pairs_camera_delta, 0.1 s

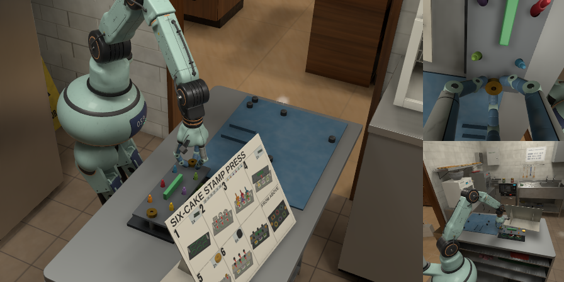R -58 66 1770, -2 80 60, -69 -45 57, 25, tips 0 -21 146, 18 10 146, -17 10 146. Base. Camera 1211, 2 -79 -61

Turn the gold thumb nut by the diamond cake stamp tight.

position x=+0 y=-1 z=-1 rotation rx=+0.0 ry=-0.1 rz=+0.0 grip=-1 thumb thumb_x=+0 thumb_y=-1 thumb_z=+0 index index_x=+1 index_y=+0 index_z=+0 middle middle_x=-1 middle_y=+1 middle_z=+0 | base forward=+0 left=+0 turn_left=+0.0
